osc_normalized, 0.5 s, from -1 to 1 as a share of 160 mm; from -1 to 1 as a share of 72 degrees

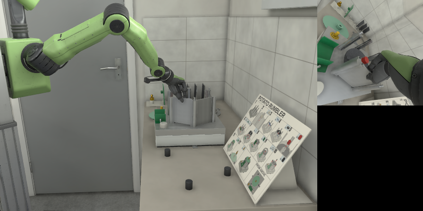R 600 -426 979, 25 -35 -91, 93 34 12, 0, tips 15 41 123, 23 53 125, 6 54 125, -10 43 56. Base. Camera -378 -1316 1360, 65 70 -30, 73 -68 -2

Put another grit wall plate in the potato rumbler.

[-0.003, -0.003, -0.029, 0.000, 0.000, 0.000, 1.00, -0.005, -0.026, 0.037, 0.006, 0.020, 0.018, 0.002, 0.017, 0.017, 0.000, 0.000, 0.000, 0.000, 0.000, 0.000]
